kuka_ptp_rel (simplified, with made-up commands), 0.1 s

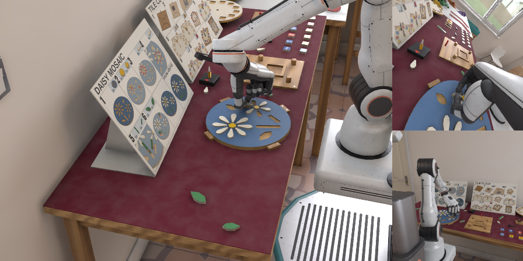R joints -21 3 119 -59 103 105, 432 23 19, -2 2 -100, -31 -95 -1, 0, tips 24 49 154, 26 79 157, 9 62 97, -14 58 86, -31 57 78. Torso joints 321. Base. Camera 140 1365 969, 26 -75 -61, -95 -31 -3

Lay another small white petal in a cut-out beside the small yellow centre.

PTP_REL {A1 -0.01, A2 0.08, A3 0.04, A4 0.06, A5 -0.14, A6 0.12}
GRIP(0.1)
